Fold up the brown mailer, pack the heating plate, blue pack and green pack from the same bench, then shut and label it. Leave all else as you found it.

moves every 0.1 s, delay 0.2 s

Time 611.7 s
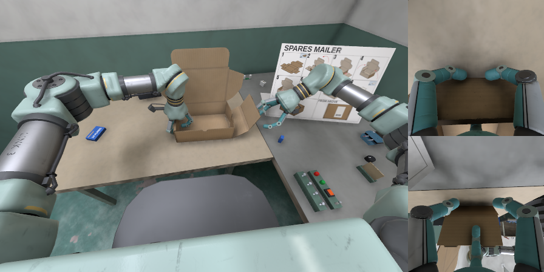C552 R556606360430571494472465411071t500457645i538521646m463522646e622565299 L469620356488599504439489579036t500526632i523487633m478487632e416552317 E494552

R448484509m499500499
R452490503
R459495499m498500500
R470499498 Lm488494507
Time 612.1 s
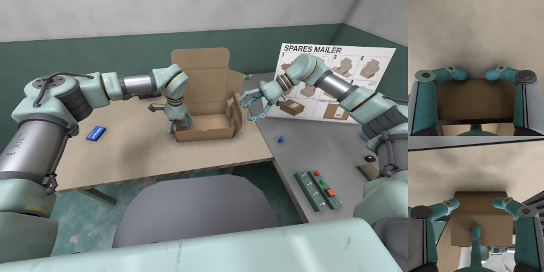C552 R539600365430571494472465411069t500457645i538521646m464521645e614565308 L469620356488599504439489579037t500526632i523487633m478487632e416552317 E494552

R480501498m497500501
R487503498500500497500m497501501
R491505499501500491500
R493507499501500486500t500501499i499500499m500501499
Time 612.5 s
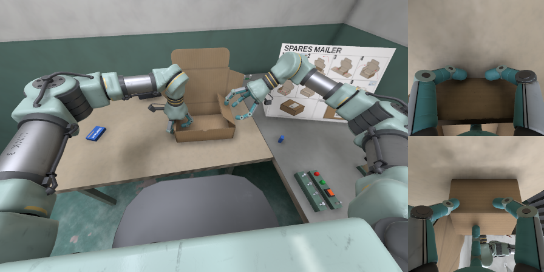C552 R529600364430571494472465411070t500457645i538521646m463521645e610566311 L469620356488599504439489579037t500526632i523487633m478487632e416552317 E494552

R493508499502500482500
R494510499502500481500t500503500i497499500m503498500 Lm488494507
R495512499502500480500t500511498i487493497m514492497
R496514499501500483500t500518495i478487492m523487493 Lm488494507
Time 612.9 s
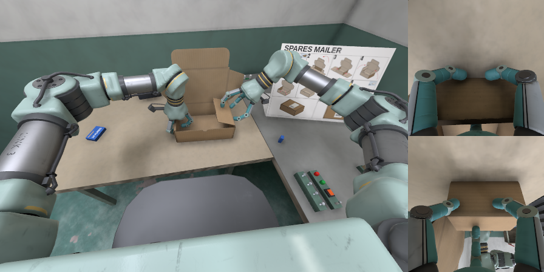C552 R527602364442581495467471410069t500458645i537521645m463521644e606562314 L469620356488599504439489579037t500526632i523487633m477487632e416552317 E494552

R497514499501500487500t500513496i483490494m519490494
R497514499501500492500t500502498i494498497m508496496 Lm488494507
R497514499501500495500t500493500i504505501m498501499
R497515499500500497500t500496499i499503492m502499491
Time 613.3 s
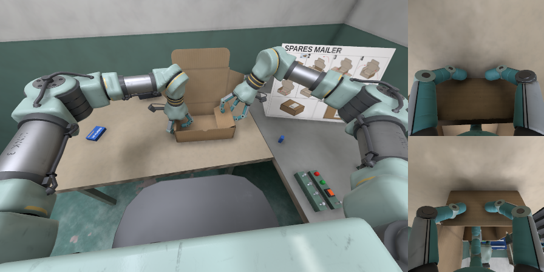C552 R527608364459591497462480410036t500473641i522509640m477513640e602559318 L469620356488599504439489579037t500526632i523487633m477487632e417552317 E494552

R498514499t500503493i497501491m503498491
R499512500t500506490i495500492m505497492
R500509500t500507490i494499494m506497494
R500507500i495499496 Lm487494507
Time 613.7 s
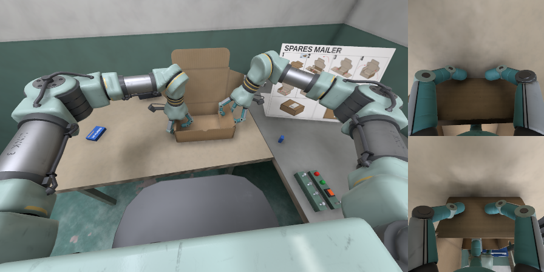C552 R526613364461592496462480410036t500472635i522511632m478512632e601560318 L469620356488599504439489579037t500526632i523487633m477487632e417552317 E494552

R500506500500500502500t500503497i495499497m506497497
R500505500t500503499i495499498
R500505499500500503500t500508499i492496498m510494497
R500505499i492496498m511493497
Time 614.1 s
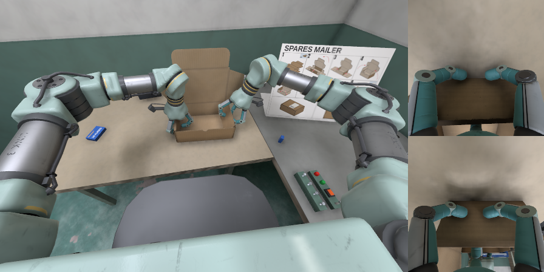C552 R527614364460592497462480410032t500475629i520510629m478513629e601562318 L469620356488599504439489579037t500526632i523487633m477487632e417552317 E494552

R501505499499500502500t500507499i492497498
Rm512492495
R501506498t500506498i494499498
R501508499m513492494
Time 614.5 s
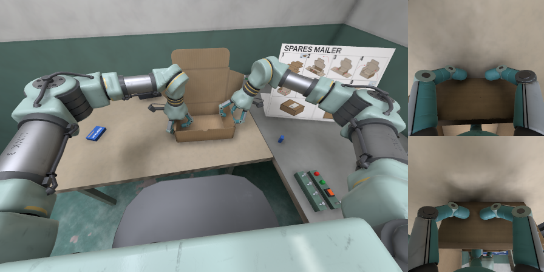C552 R527614365458591497462480410025t500479629i515506628m479513630e602562318 L469620356488599504439489579037t500526632i523487633m477487632e417552317 E494552

R501510499t500505498i494499498
R501510499i495499498m513492494
Rt500507498i492498497m516490493
Rt500507499i493498498m516490493 Lm488494507
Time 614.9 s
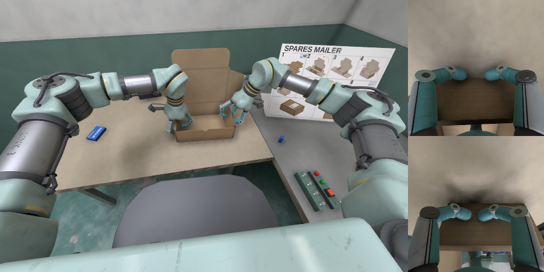C552 R527615365458591497462479410019t500483628i512505626m481512629e602563317 L469620356488599504439489579037t500526632i523487633m476487632e417552317 E494552

R499505499t500507499i493498498m516490493
R498503498t500507498i492498497m517490492
R497502498t500504500i496500500m512492495
Rt500501502i501503503m508494498
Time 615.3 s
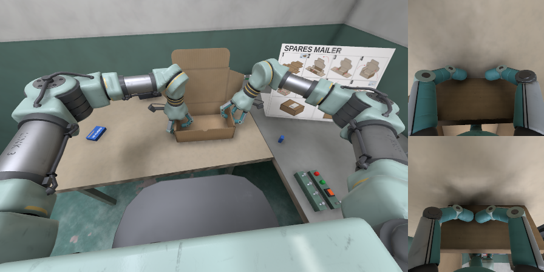C552 R527616365458591497462479410011t500487627i508502625m484510629e602563317 L469620356488599504439489579037t500526632i523487633m477487632e417552317 E494552

Rt500499502i503505504m506495499
Rt500497503i505506505m504496499
Rt500496503i506506504m503497499
R496503498t500496504i505505504m502498500
